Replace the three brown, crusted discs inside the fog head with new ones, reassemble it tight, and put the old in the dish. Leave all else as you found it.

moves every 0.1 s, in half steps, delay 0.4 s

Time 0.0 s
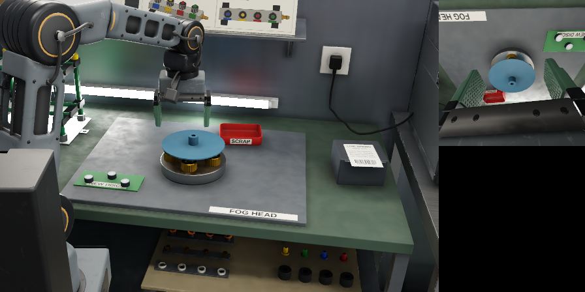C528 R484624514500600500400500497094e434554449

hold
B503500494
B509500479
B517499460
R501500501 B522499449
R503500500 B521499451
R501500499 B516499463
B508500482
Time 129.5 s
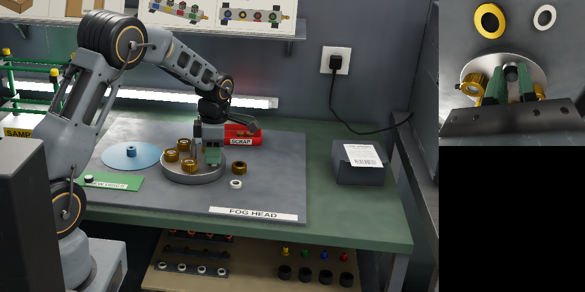C528 R501661538500600500499500400020e455567481

hold
hold
R500500500500500500510
hold
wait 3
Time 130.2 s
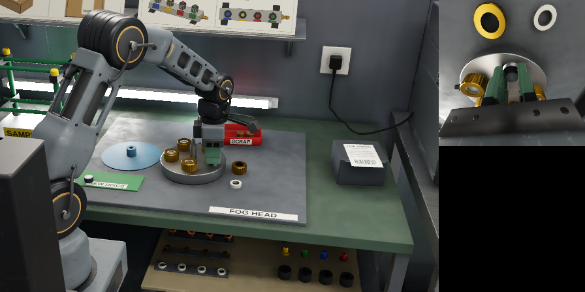C528 R501661538500600500499500400020e455567481

R501488501
R504472498500500500506
R515460486
R528456471
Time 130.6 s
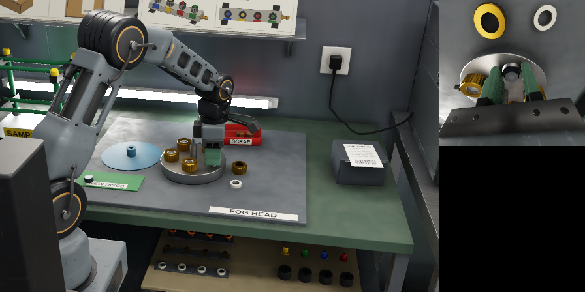C528 R501661538500600500499500400030e455567481

R545476455
R559506443
R553540449
R536560468
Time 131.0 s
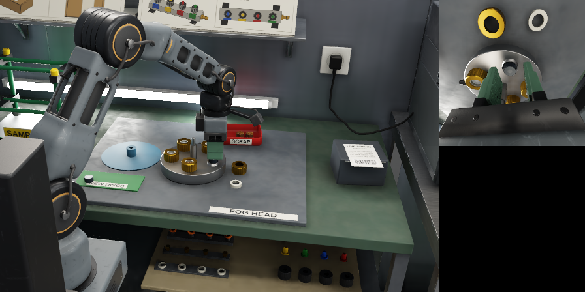C528 R505654535500600500499500400036e455565478

R518556486
R505540494
R500522497
hold
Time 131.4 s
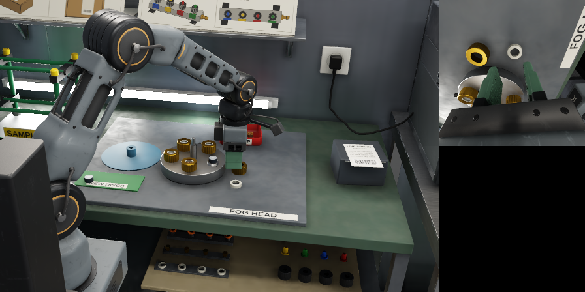C528 R515660525500600501499501400036e461567476

hold
hold
R499508501
R499514501
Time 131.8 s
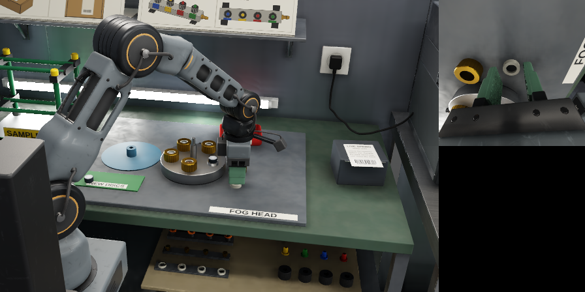C528 R516666524500600500499500400036e463569477

R500518500
R500518500
R500514500
R500508500
hold
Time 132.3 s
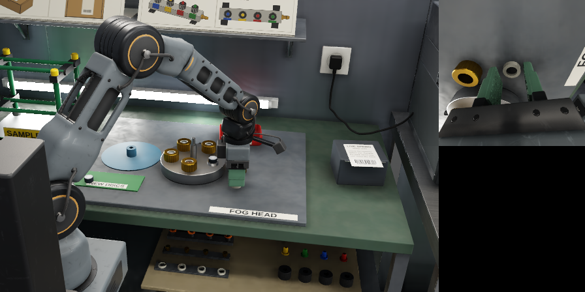C528 R516668524500600500499500400036e463570478

hold
R500500500500500500485
hold
hold
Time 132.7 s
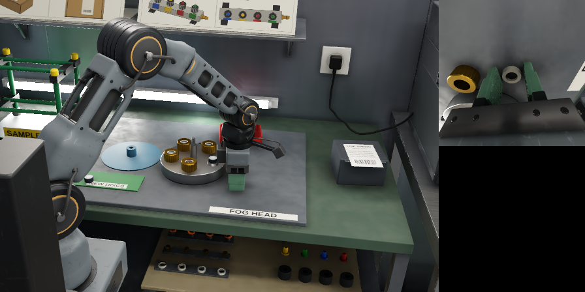C528 R516671524500600500499500400036e464571479

hold
hold
hold
hold
hold
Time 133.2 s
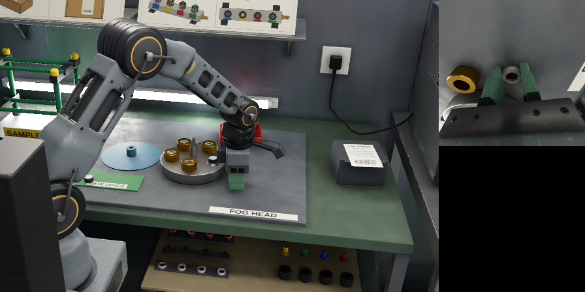C528 R516671524500600500499500400026e464571479

hold
R500484500
R497466503
R483444517
R467434532
R451448550
R441474557
R452492548
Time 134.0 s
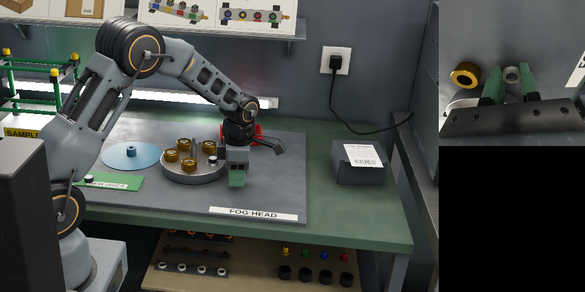C528 R515666525500600500499500400026e461568477

R469496529
R487500512
R496500504
hold
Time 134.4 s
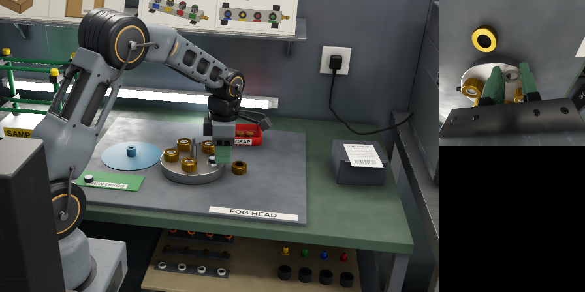C528 R504656536500600500499500400026e455566479

hold
R500508500
R500516500
R500516500
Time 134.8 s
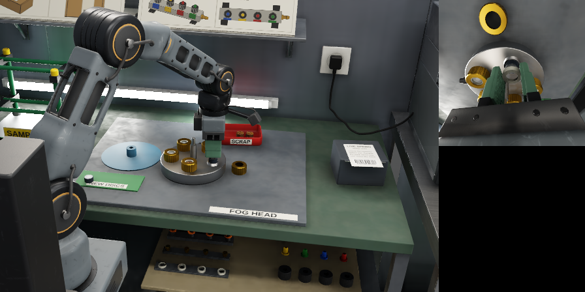C528 R502656538500600500499500400026e454566480

R500512500
R500510500
R500508500
R500506500
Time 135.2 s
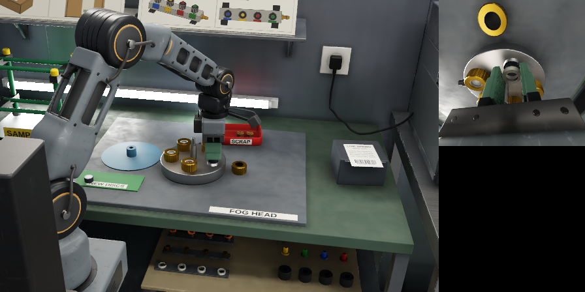C528 R502659538500600500499500400026e455567481

hold
hold
R500500500
hold
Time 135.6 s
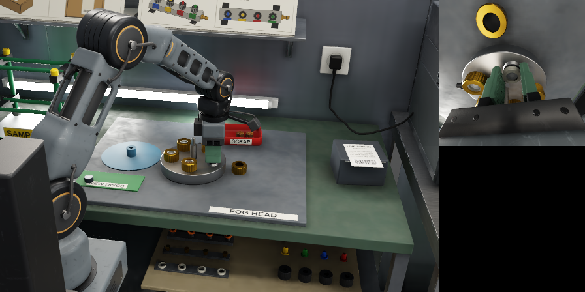C528 R502660538500600500499500400026e455567481

hold
hold
R500500500500500500510
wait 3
R500496500
R500484500
R500476500
R501476501
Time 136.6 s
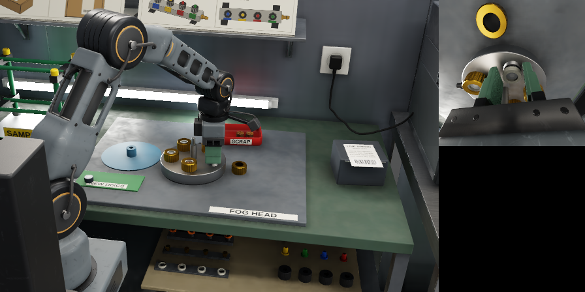C528 R502660538500600500499500400036e455567481

R514484502500496500510
R539494508500488500500
R560506510499480501500
R572522513497476500500
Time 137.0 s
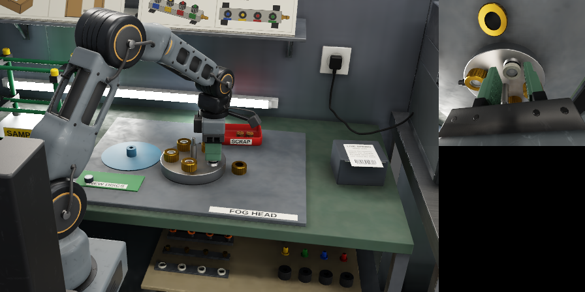C528 R502656538500600500499500400036e454566480

R563532510500478500500
R540534506501486499500
R517524502
R504512501
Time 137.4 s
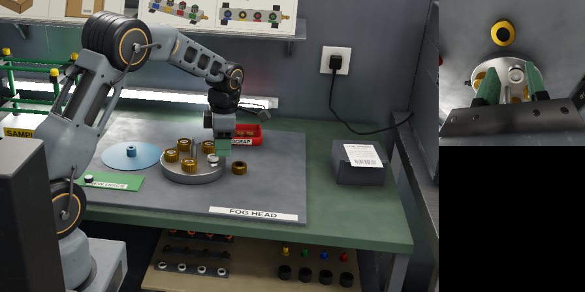C528 R511656540499600500510500401046e461572484

R500502500500500500500
R500500500
hold
R500504500
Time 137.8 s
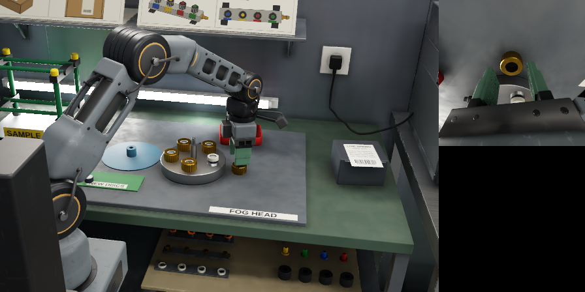C528 R519662541500600500519500402046e465576486

R500514500
R500522500
R500526500
R500522500
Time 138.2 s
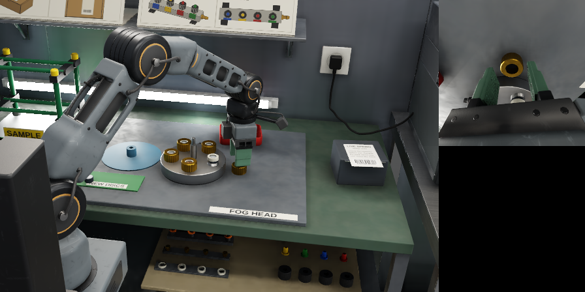C528 R519663541500600500519500402046e465576486

R500518500
R500510500
hold
hold
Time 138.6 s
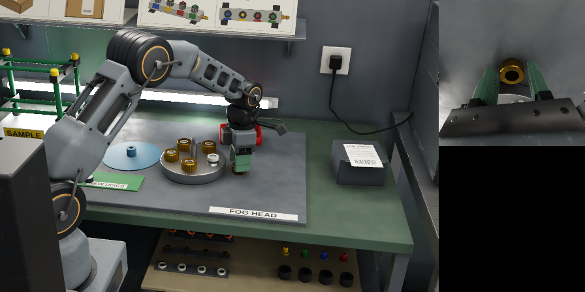C528 R519668541500600500519500402046e466578487

R500500500500500500479
hold
hold
hold
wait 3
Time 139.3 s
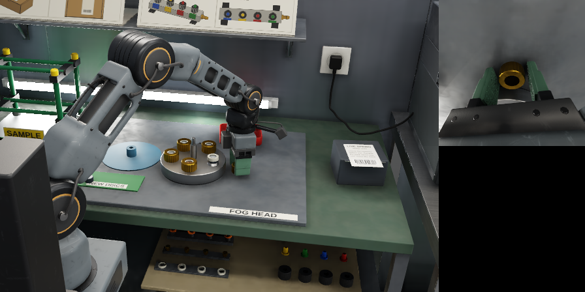C528 R519669541500600500519500402046e467578488

hold
R500484500
R497466500500498500500
R489442498500492500500
R474430496500482500500
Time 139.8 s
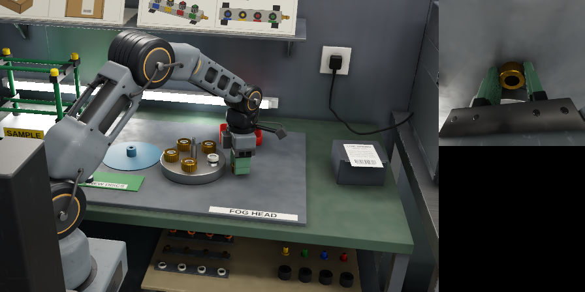C528 R519669541500600500519500402037e467578488

R447444491500462500500
R426468488500446500500
R433490489500450500500
R454504492499466501500
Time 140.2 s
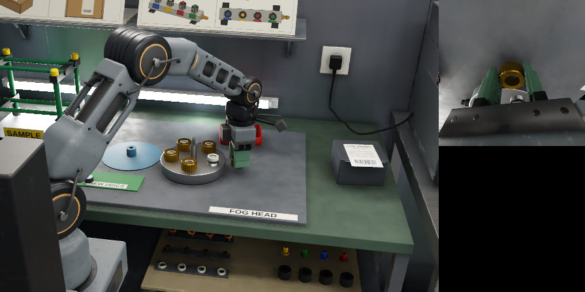C528 R517660541500600500523500403037e463573484

R479508497499484501500
R493504499
hold
hold
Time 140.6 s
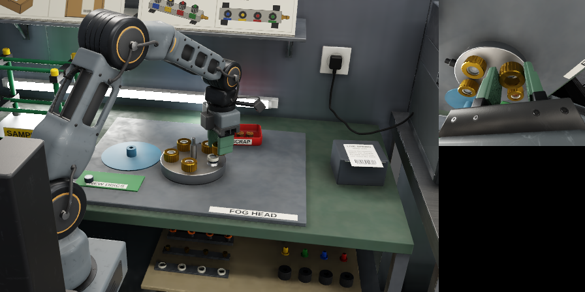C528 R503654539500600500555500416037e454566480

hold
R500504500
R500508500
R500510500
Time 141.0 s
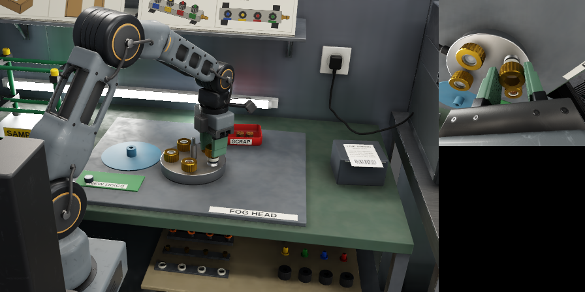C528 R502655538500600500558500419037e454566480

R500510500
R500512500
R500512500
R500510500
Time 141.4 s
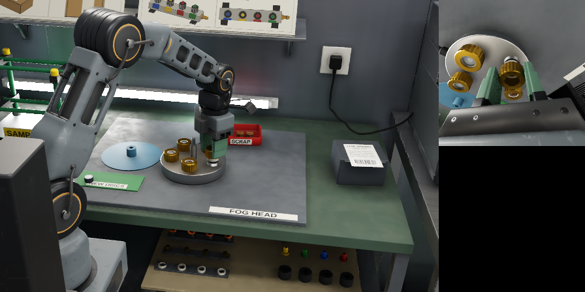C528 R502656538500600500558500419037e454566480

R500508500
R500508500
R500508500
R500500500
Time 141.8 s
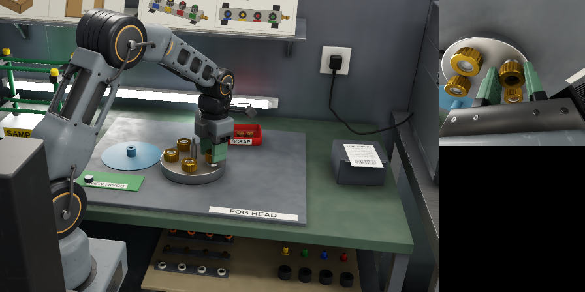C528 R502659538500600500558500418037e455567481

hold
hold
hold
hold
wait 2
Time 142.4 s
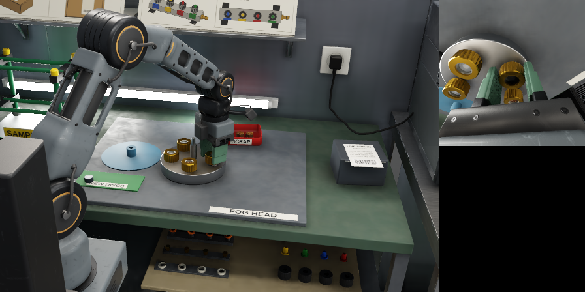C528 R502660538500600500558500419037e455567481

R499500499500502500500
R499502499500508500500
R499502499500518500500
R499502499500532500500
R499502499500564500500
R499502499500596500500
R497502500500612500500
R499502501500614500500
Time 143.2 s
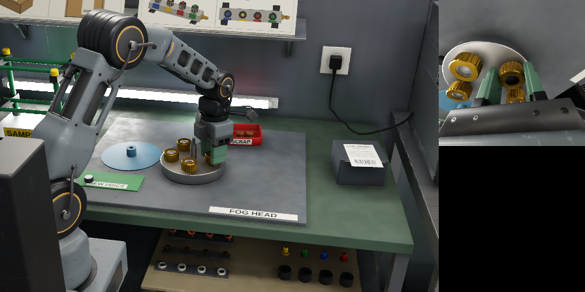C528 R502660538500600500546500411037e455567481

R499502501501614499500
R499502501501614499500
R499502501503614500500
R499502501503614500500
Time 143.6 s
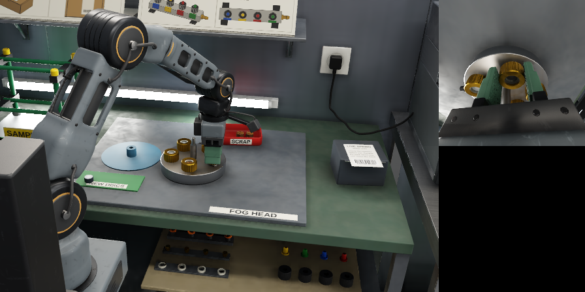C528 R502660538500600499470499404037e455567481

R500502503501614499500
R500502503501612499500
R500502503501614499500
R500502503501614499500
